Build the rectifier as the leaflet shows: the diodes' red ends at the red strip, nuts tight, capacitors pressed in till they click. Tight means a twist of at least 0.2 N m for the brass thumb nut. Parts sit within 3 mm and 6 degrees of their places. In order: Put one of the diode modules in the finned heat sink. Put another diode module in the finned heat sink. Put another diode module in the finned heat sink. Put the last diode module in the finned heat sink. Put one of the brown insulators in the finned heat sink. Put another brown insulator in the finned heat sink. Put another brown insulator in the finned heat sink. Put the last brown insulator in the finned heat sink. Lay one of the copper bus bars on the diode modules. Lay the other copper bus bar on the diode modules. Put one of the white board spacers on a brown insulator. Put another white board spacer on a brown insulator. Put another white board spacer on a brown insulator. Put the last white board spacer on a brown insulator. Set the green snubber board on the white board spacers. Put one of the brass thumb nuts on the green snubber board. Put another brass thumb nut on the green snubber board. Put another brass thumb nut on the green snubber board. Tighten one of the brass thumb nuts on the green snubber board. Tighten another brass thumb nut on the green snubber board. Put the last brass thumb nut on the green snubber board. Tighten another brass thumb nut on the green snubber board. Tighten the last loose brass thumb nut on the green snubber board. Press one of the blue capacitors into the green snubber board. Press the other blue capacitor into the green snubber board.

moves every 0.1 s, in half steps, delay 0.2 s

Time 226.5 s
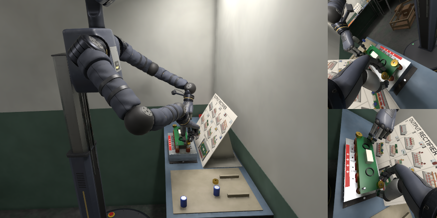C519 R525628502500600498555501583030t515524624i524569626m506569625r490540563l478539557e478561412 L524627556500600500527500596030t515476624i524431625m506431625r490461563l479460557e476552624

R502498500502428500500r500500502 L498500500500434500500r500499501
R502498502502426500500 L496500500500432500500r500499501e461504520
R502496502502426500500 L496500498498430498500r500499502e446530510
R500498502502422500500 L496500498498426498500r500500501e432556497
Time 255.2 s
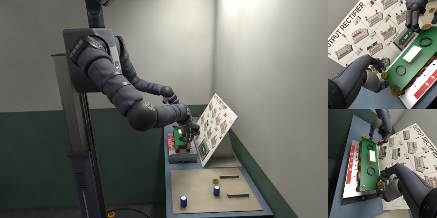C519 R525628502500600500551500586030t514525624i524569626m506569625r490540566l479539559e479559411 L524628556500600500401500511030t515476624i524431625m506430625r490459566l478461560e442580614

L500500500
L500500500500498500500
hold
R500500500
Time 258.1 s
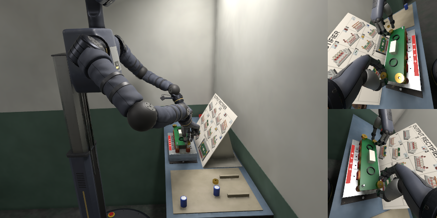C519 R525628502500600500551500586030t514525624i524569626m506569625r490540566l479539559e479559411 L524629556500600501449499586017t515469624i523439625m507436625r490460559l479460553e458559630

L502498498498594500500t499489497i500504499
L502498498500604502500t499486496i499506499m500508498r499499499l500499499
L502498498500610502500
L502498496500612502500i499506498m500508497r500498499
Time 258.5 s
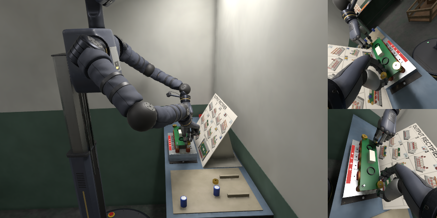C519 R525628502500600500551500586030t514525624i524569626m506569625r490540566l479539559e479559411 L524629556501600501515499599017t516469624i524438625m506436625r490459557l478459552e471554626

L502498496500614500500t498486496e574494421
L502498496500614500500
L500498496502614500500
L500498496502612500500
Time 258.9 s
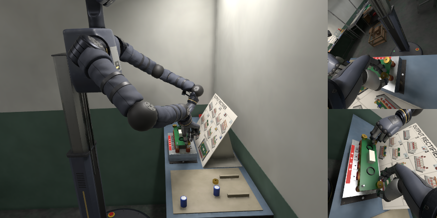C519 R525628502500600500551500586030t514525624i524569626m506569625r490540566l479539559e479559411 L525629556501600499585500553017t517469624i524438625m506437625r490457556l478458551e486555611

L500498496502594502500e536486448
L500498496502570500500t496486495
L498498496502538500500
L498498496502514500500
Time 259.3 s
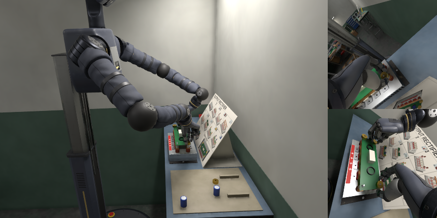C519 R525628502500600500551500586030t514525624i524569626m506569625r490540566l479539559e479559411 L525629556500600499598500481016t518469624i524438625m506437625r490457556l478458551e496552598

Lt494486495
hold
Rt501503501i500495500m500496500 Lt495490497i499505499m500505498
R500502498500496500500t501504501i500494500m500495500 L498498498500496500500t498497499i500502499m500502499
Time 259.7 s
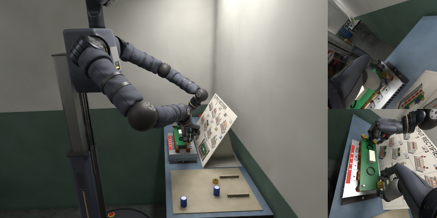C519 R525628502500600500551500586030t514525624i524569626m506569625r490540566l479539559e479559411 L525629556500600500596500471016t518469624i524438625m506437625r490457556l478458551e498551596

R500504498500492500500t500504500i500494500m500495500 L498498498500486500500t500501500i500499500m500499500
R500502500500492500500t500506500i500494500m500495500 L498496498500454500500t500502500i500498500m500498500
R498502500500490500500t500505500i500499500m500495500 L498494498500420500500t500503500i500497500m500497500
R498502500500490500500t500500499m500495500 L498496500500406498500t500503500i500496500m500496500e468508553
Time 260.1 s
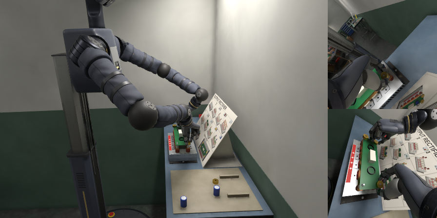C519 R525628502500600500548500588021t515528625i524564626m506564625r490540566l479539559e480558411 L525628556500600500598500480020t518471624i524436625m506436625r490457556l478458551e497552596

R498502500500490500500t500506498i499493498m500497499 L500498502500404498500m500497500
R498502500500490500500t501516495i498488497m500493497r500500498l500500498 L500498502500404500500t499501500m500498500r500501501l500501501
Rt502525491i497485495m499490494r500500497 L498500502498402500500t498501500i500499500m500499500r500501502
R496500500500520500500t502527491i497485495m499489495r500500497l501500497 L498500502498402500500t498502500r500502506l501502505e439502569
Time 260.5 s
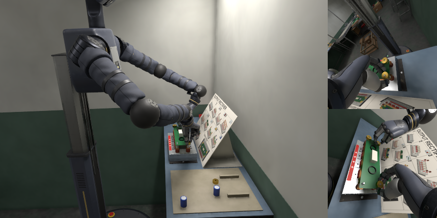C519 R525628502500600500540500592018t515529624i524563626m506561625r490540566l479539559e482556412 L525628556500600500582500557027t518474624i524432625m506432625r490457556l478458551e488555610

R496500500500546500500r500500497 L496500500500406500500i499499500m501499500r500501504l501501503
R498500498500556500500t504526491i498485495r500500497l501501498 L496498498500422498500t499501500r500503504l501501506
R498500498500560500500t506525491m500489495r500500497l500500498 L498498498498442498500r500501505
R500500498500560500500t509525491m500487494r500500497l500500498 L500500500498468498500l500501504
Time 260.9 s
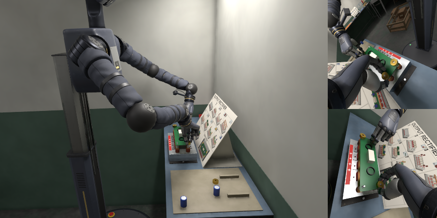C519 R525628502500600500563500578016t510531624i524562626m506562626r490540562l479540556e476562412 L524628556500600501527500596029t516475624i524431625m506431625r490459561l479460556e475555623

R500500498500560500500
R500500498498560500500t511524491r500501497l500501498e474542535 L500500498500500500500
R500500498498560500500 Lr500500501
R500500498498560500500t512525491l500501498
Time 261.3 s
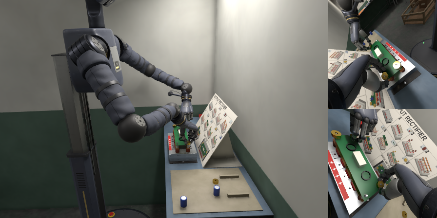C519 R525628502500600500590500543015t509532624i525561626m507563626r490540559l479540553e469573418 L525628556500600500513500599030t515475624i523431625m507431625r490460565l479461560e472555625

R500500498498560500500 L498500500
R500498498500560500500t514525491m499486493r500501499l500501499
R498498498500558500500e489526556
R498500500498550500500
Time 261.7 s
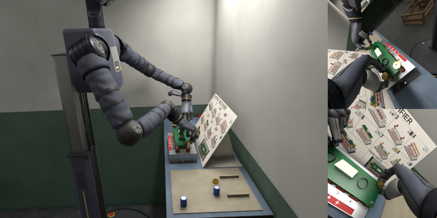C519 R525628502500600500600500505015t509532624i525561626m507563626r490541557l478541552e465579425 L524628556500600500514500599030t515475624i523431625m507431625r490460566l479461560e472555625

R498498500498536500500t515525491i496486495r499502499
R498498502500520500500t516525490
hold
Rt518525490i496484494m499488495
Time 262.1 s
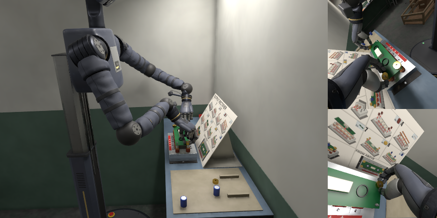C519 R525629501500600500596500472014t509532624i525562626m506561624r490543556l478542551e463584436 L524628556500600500514500599030t515475624i523431625m507431625r490460566l479461560e472555625

R500498504
hold
L500500502
R500498504500512500500
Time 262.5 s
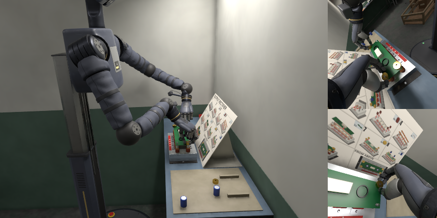C519 R525629501500600500596500472014t509532624i525562626m506560624r490543556l478542551e463584436 L524627555500600500514500599030t515475624i523431625m507431625r490460566l479461560e472555625

R500498504500534500500t518525490i496483493m500489495
R500498504500548500500e500512552
R500498504500550500500
R500498504500546500500
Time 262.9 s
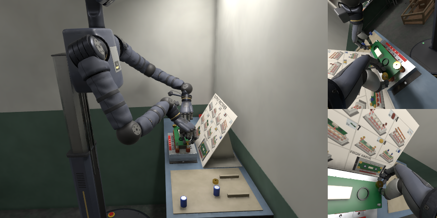C519 R525628501500600500590500457014t509532624i526562626m506561625r490543556l478542551e462585440 L524628555500600500514500599030t515475624i523431625m507431625r490460566l479461560e472555625

R500498500500538500500
R500498498500526500500
hold
Rt503522491i495484494m499483493
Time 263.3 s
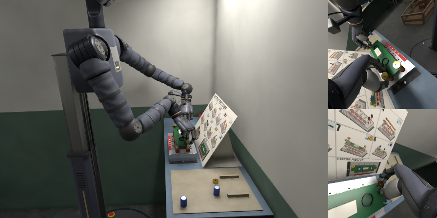C519 R525628502500600501574500433015t516532624i526561625m506564625r490543556l478542551e462587450 L525628556500600500514500599030t515475624i523431625m507431625r490460566l479461560e472555625

R494500496t491516494i497488496m500486495
Rt489507498 L496498498
Rt491504499i498492497m500491496r500500501
R488498499498494502500t489493502i499500499m500499498r500499502l501499503
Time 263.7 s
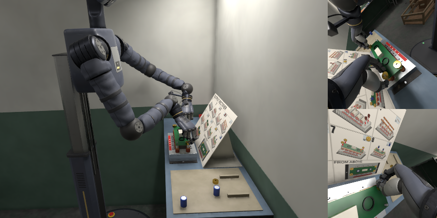C519 R526628502500600501571500430000t529548619i524556625m506559625r490543556l478542551e462587452 L525628556500600500514500599030t515475624i523431625m507431625r490460566l479461560e472555625

R490498500498468502500t487480505i500509500m500507500r500498505l501497505
R490496500500430500500t487476506i501512501m500510501r500498508l500498504e506488420
R488496497500406500500t488473506i500510501m500509501e509476390
R490502492500398502500t486478503r500499505l500500502e511466386
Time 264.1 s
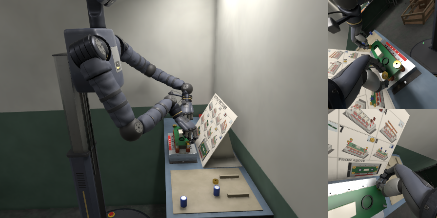C519 R526628502500600500582500443006t526542620i524562625m506564625r490541560l479540555e462587449 L525628556500600500514500599030t515475624i523431625m507431625r490460566l479461560e472555625

R498502494500396502500t493491501m500501500r500500502e517454393
R502502498500396502500t499501500l501500502 L502500500
R502500502502394500500t502506500l501500502 L502500504
R498498504502394500500e547422430
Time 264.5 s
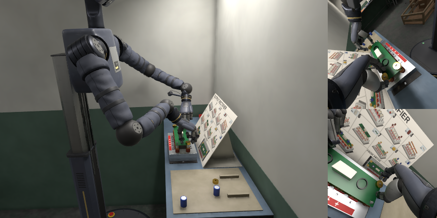C519 R525628501500600498597501525036t512519625i524569625m506570625r490540566l478539557e467576422 L524627555500600500514500599030t515475624i523431625m507431625r490460566l479461560e472555625

R498496500502408500500t501503500
R500496496504428500500l500500501
R502498496504452500500 L500500498
R502498498502478500500
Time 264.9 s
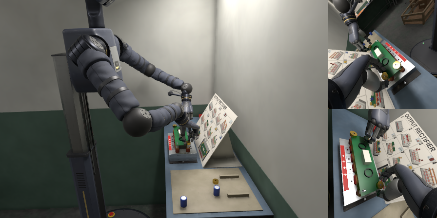C519 R525628502500600499559501581030t514524625i523569625m506570625r490540566l479539559e477561412 L524627556500600500514500599030t515475624i523431625m507431625r490460566l479461560e472554625

hold
hold
hold
R500500498
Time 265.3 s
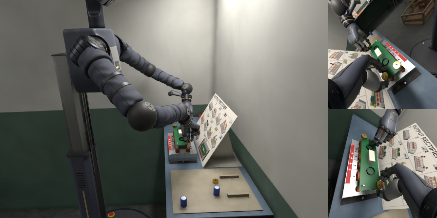C519 R525628502500600500551500586030t514524625i523569625m506570625r490540566l478539560e479559411 L524627556500600500514500599030t515475624i523431625m507431625r490460566l479461560e472555625

Rt501506500i500496500m500496500 Lt500497500i500504500m500505500
R500504500500496500500i500495500m500495500 L500504502500496500500t500496500
R500506500500492500500t500506500i500495500m500495500 L500508504500492500500i500504500m500506500
R500502500500490500500t500505500m500495500 L500506504500490500500t499497500i500505500m500506500
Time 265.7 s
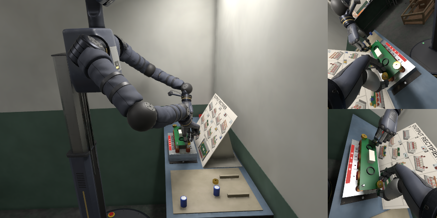C519 R525628501500600500551500586025t515527625i524567625m506568625r490540566l478539560e479559411 L525628556500600500513500599026t516474624i523433625m507433626r490460566l479461560e472555625

R498500500500490500500t500501500i500500499m500495500 L500502502500490500500t499497500m500501499
R498502500500490500500m500497500 L500500502500492500500t500496500i500502500
R500502500500490502500t501511497i499493499m500496498r500500499l501500499 L500500502500492500500t501495499i500502499m499505498
R500500500500490502500t502520494i499489498m500492496r500500497l501500497 L500502500500490500500t502487496i499507498m499511497r500500498l500499498
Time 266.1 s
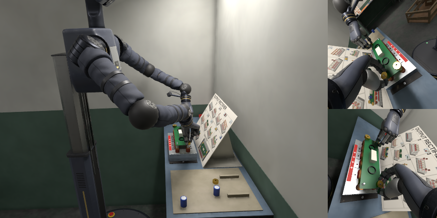C519 R525628501500600500544500590020t515529625i524566625m506563626r490540566l478539560e481557411 L524628556500600500506500600020t515471624i524437626m507435626r490460566l479461560e471555626

R498500500500496500500t502523492i499488497m500491496 Lt502484495i499509497m499512496r500500497l501500497
R498502500500522500500t501519494i499490497m500492497r500500497l501500497 L500500502500520500500t502483494m500512496l501499497
R496500502500550500500i498490497r500500497l501501498 L502500502502546500500t502481493i498509497m500512495r500500497l501499497
R498500502500562500500t502520493m500491496l501501498 L502500500502556500500t502479492i498511496m499514494r500500497
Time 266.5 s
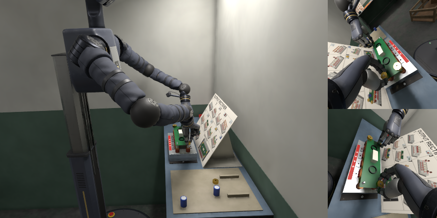C519 R525629501500600500542500591016t515532625i525564625m506562625r490540563l479539557e482556412 L524629556500600500503500600017t515469624i524438625m506436626r490460564l479461557e470555627

R500500502500566500500t505523492i497489497m500489495r500500497l500500498 L500500502500558500500t500478492i498512496r500500497l500500498e541498468
R500500500498568500500t508525490i498488496m499487494l500500498 L498500502500558500500t497478492r500500497l500500498
R500500500498564498500t510525490i498488496r500501497l500500498 L500500502500558500500m501511495l500500498
R500498500500554498500t513525491m499486494l500501498e477536531 L500500500500558500500t495479492r500499497l500499498
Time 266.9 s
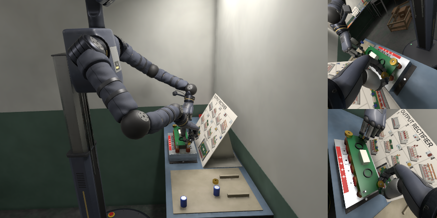C519 R525629502499600500578500562015t509533624i524563625m507564626r490540560l479540554e473566413 L525629556501600500544500590015t520468624i524437625m505439625r491460560l479460554e477555620

R500498500500542500500t515524491m499485493r500501498 L500498500502558500500
R500498502500524500500 L500498500502560500500t493479492l500499498
Rt517523491i496487495m499488494r500501499l500501499 L498498502500560500500m500510496r499499499
L498498502500558500500
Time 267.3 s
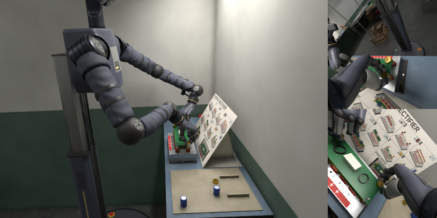C519 R525629501500600501595500531012t507535623i526563625m506562625r490541557l478541552e467575419 L525629556500600500578500562016t521469624i524437625m506439625r491459557l479459552e486555612

Rt518524490m500490495r500501499 L500500502502556500500t491478492r499499499
L500500502502548500500e525488469
Rt520524491i495486495r499501499 L500498502500536500500t489478492r500498499
L500500502500520500500
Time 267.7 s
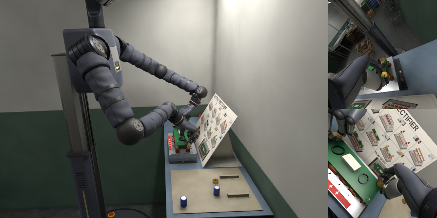C519 R525629501500600501595500530012t507535623i526563625m505561624r490542556l478542551e467575420 L525629556500600500597500524016t522469624i523437625m506439625r490458556l478458551e492554604

hold
Lt487478491
R498498506500502500500t519525490i497483494m500493497 L500500500
L500500502
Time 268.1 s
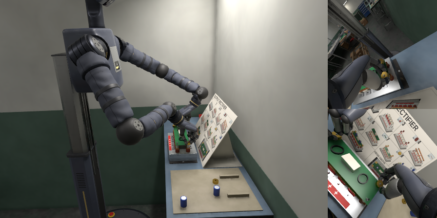C519 R525629500500600500596500530011t511534624i523564625m505557622r489543556l478542551e467575420 L525628556500600500599500512016t522469624i523437625m506439625r490457556l478458551e494553601

R495498512500504500500m500499500 L500500502500506500500
R495498512500520500500 L500500502500524500500
R495498512502540500500 L498500502500542500500
R495498514502550500500 L498500502500550500500
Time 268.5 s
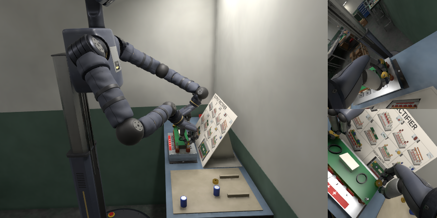C519 R525629500500600499597500526010t512534624i523564625m505555622r489543556l478542551e467575420 L525628556500600500600500509016t521469624i523437625m506439625r490457556l478458551e494553601

R497498514500548500500 L498500504500550500500t492479491m500508496
R497496514500540500500t508522491i498487496m500497499e498520544 L500500506500542500500
R499496514500532500500e503512534 L504500510500532498500t512484495i498516495m499509496
R501498514500518500500t509522492i498484495m500495499 L508500506500518498500t512492499
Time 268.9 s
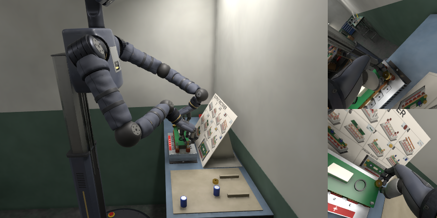C519 R525629500500600500599500489007t508538622i524565626m505555622r489543556l478542551e464582430 L524628555499600500596501470000t505454618i523438625m506444623r490457556l478458551e497552596

L508502506t511492498
R500502510 Lt511490497i498515495m499510496
Ri497483495m500494497
Ri497484495
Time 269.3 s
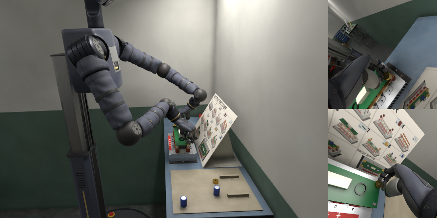C519 R525628500500600499598499481000t507547620i525564626m505555623r489543556l478542551e464582433 L523628555499600499593500462000t506454619i525439625m505445624r490457556l478458551e498552595

R500502510502500502500t509504499i497489497m501499499r500499502l500499501 L510504506502494498500t510497500i497509497m500504498r500501502l500501501
Rt508487503i499501498m501510501r500499503l500499503 L510502506502484498500t508511504i499499499m501493500r500501503l501502505
Rt506476504i500508499m501517502r501498508l501497506 L510500508500450498500t507520505i500492500m501487501r500502508l501503506
Rt507473504i500509499m500517502r500499505l501498507 L510498508500414498500t507523506i500492500m501488501r500501505l500501506e480506535
Rt509473504i499508500m500509501 L504500508500398500500t510521504i499493500l500500504e472508549
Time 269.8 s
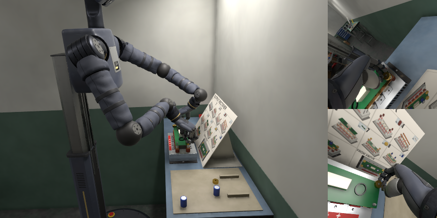C519 R525628500500600500598500480003t507545620i524565625m506560623r490542558l478541553e464582433 L524628555500600500596500472002t507456620i525437625m506441624r490458558l479460554e497552596

R498500504t508482502i499503500r500500502 L500502506498396500500t508514502i499498500r500500502l500500503e463510558
R500484498t502497501r500500502 L498500502498396500500t502502500
R502474490t499504500r500500502 L498498498500396500500t498497500r500500502
R514482465r500500502 L498498498500396500500
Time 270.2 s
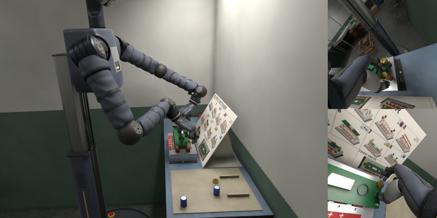C519 R525627502499600500598500481043t517515624i524573625m506573625r490541564l478539559e464582433 L525628556500600500585500553035t518481625i524430625m507431625r490459564l478461560e489554609

R529498435 L500500500498400500500t499497500r500501501
R542516414500498500500 L500500502498416500500r500501501e443496556
R546532404 L500498500498436500500
R549540398t500501500e493472440 L500498498498464500500
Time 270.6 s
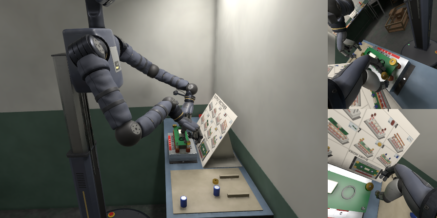C519 R529625492500600500598500481038t515520624i524573625m506573625r490540566l479539559e464581428 L524628556500600501536499593030t515476625i524431625m507431625r490459565l478461560e478555620

R549544398500498500500
R549544400
R544544404500498498500 L500500500500498500500
R540540416
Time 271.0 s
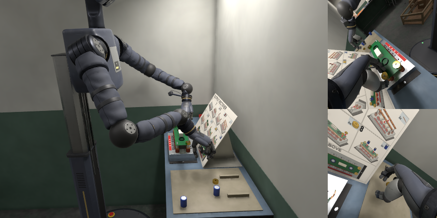C519 R541636467499600500599501483037t515521624i524573625m506573625r490541566l479539559e462574413 L525628556500600500515500599030t515476625i524431625m507431625r490460566l478461560e473555625

R531534433
R520524457
R511516476
R505510488
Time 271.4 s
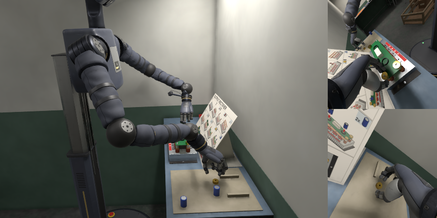C519 R549643452500600500599500484037t515521624i524573625m506573625r490541566l479539559e462571410 L525628556500600500514500599030t515476625i524431625m507431625r490460566l478461560e473554625

R502506496500500500500
R500502498
R500500500
hold
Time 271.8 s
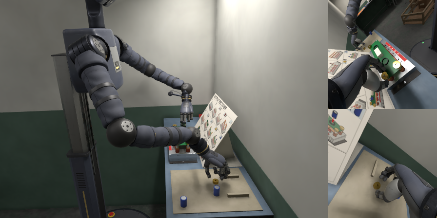C519 R549645450500600500599500484037t515521624i524573625m506573625r490541566l479539559e462571410 L525628556500600500514500599030t515476625i524431625m507431625r490460566l478461560e473554625

hold
hold
hold
L500500502
L502500502
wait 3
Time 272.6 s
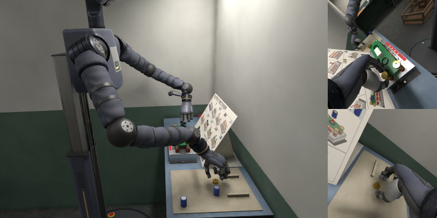C519 R549645450500600500599500484037t515521624i524573625m506573625r490541566l479539559e462571410 L525628556500600500514500599030t515476625i524431625m507431625r490460566l478461560e473554625

R500510502t500504500i500496500m500496500e504498502
R498522504
R498524502t500504500i500496500m500496500
R498522500t500504500i500496500m500496500
R500512498i500496500m500496500
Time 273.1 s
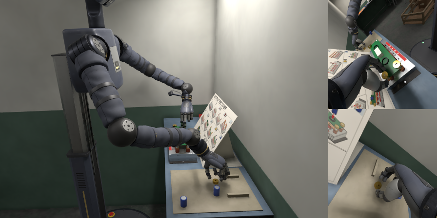C519 R549648451500600500599500484030t516524624i524570625m506569625r490541566l479539559e462572411 L525628556500600500514500599030t515476625i524431625m507431625r490460566l478461560e473554625

Rt499504500i500496500m500496500
Rt499504500i500496500m500495500
Rt500504500i500496500m500495500
Rt500499500i500496500m500501500
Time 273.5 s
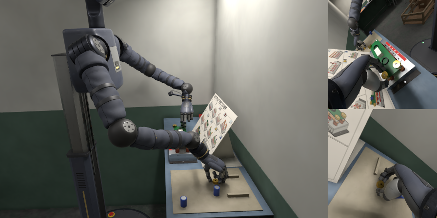C519 R549650451500600500599500484023t515527624i524566625m506565625r490541566l479539559e462573412 L525628556500600500514500599030t515476625i524431625m507431625r490460566l478461560e473554625

Rt501505499i500499500m500498499
R500498500t501512497i499497499m500496498r500500497l500501498
R500492500m500495498l501500497
R500480502500498500500i499496498r500500497l501501497
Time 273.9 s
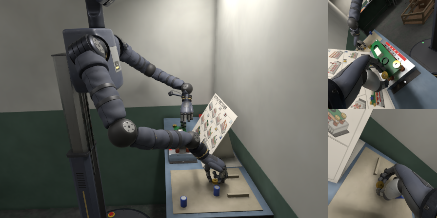C519 R549650451500600500599500484021t515528625i524563626m506564625r490541566l479539559e462573412 L525628556500600500514500599030t515476625i524431625m507431625r490460566l478461560e473554625

R498468504500496500500i499494498m500494498r500500497l501501498
R487450517500488500500t501510497r500500497l501501498
R475438533500478500500t501511497r500500497l500500498
R462448546500468500500t501512497i499494499r500500497l500500498
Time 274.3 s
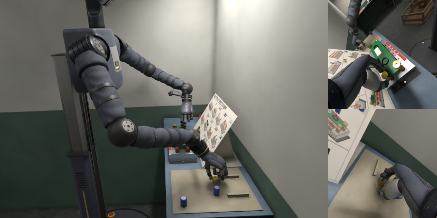C519 R549646451500600500599500485018t515530624i523564625m506563625r490541562l479540556e462571410 L525628556500600500514500599030t515476625i524431625m507431625r490460566l478461560e473554625

R455462556500460500500t501514496i499493498m499493497l500500498
R455472560500458500500t501515496i499492498m499492497r500501497l500501498e503480478
R457476558500460502500l500501498
R455478558500460502500
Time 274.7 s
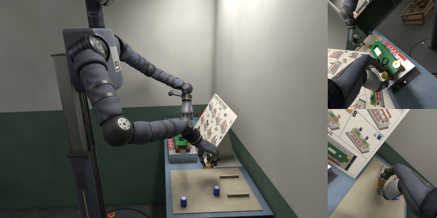C519 R540634462501600499599499512018t515530624i523564625m506562625r490540559l479540553e461566403 L525628556500600500514500599030t515476625i524431625m507431625r490460566l478461560e473555625

R455476560502458500500r500501499l500501499
R453476560502458500500
R455476558500460502500
R455478560500460502500t500515495r499501499
